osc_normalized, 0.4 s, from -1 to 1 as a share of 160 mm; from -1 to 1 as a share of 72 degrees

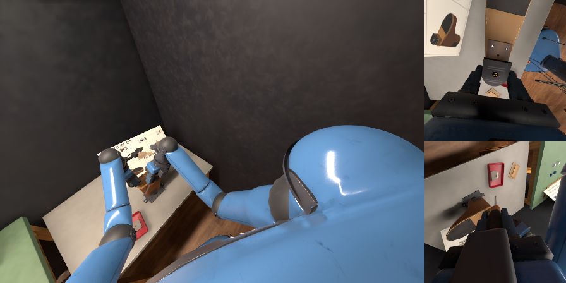R 500 49 358, 6 54 -84, -28 82 50, 30. L 606 156 266, 0 0 -100, -93 -38 0, 55. Base. Camera 97 -40 986, 56 -33 -76, -51 -86 0

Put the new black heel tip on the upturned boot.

[0.000, 0.000, 0.000, 0.000, 0.000, 0.000, 1.00, 0.061, -0.153, -0.096, 0.001, 0.002, -0.012, 0.04, 0.000, 0.000, 0.000]
